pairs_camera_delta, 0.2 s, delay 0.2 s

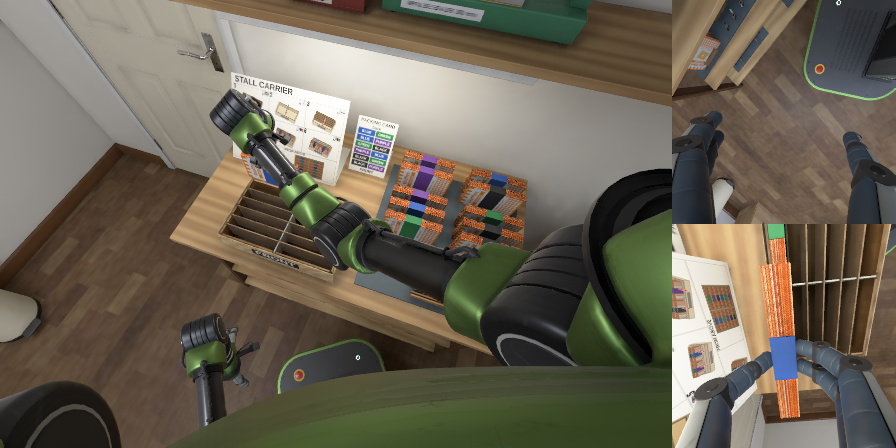R -193 -185 845, -2 46 89, -34 83 -44, 20, tips 0 -18 145, 12 19 146, -12 19 146. L -278 375 840, -6 32 95, 35 90 -28, 126, tips 0 75 145, 12 -74 147, -12 -74 147. Base. Head -15 62. Camera 904, 0 -47 -89

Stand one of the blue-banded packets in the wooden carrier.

R: position x=-8 y=+16 z=+26 rotation rx=+0.5 ry=-2.7 rz=+1.5 grip=-15 thumb thumb_x=+0 thumb_y=+10 thumb_z=-3 index index_x=+0 index_y=-8 index_z=-3 middle middle_x=+0 middle_y=-9 middle_z=-3 | L: position x=+0 y=+0 z=+0 | base forward=+0 left=+0 turn_left=+0.0
